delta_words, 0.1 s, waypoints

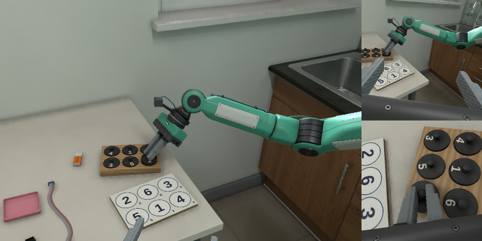R -72 669 868, -61 72 -34, -48 0 88, 13. L 7 456 379, 23 13 96, 97 6 -24, 110. Camera 1521, 2 53 85, 100 -3 0

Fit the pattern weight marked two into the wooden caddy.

R down 7 tipaway 0 close 13 L near 1
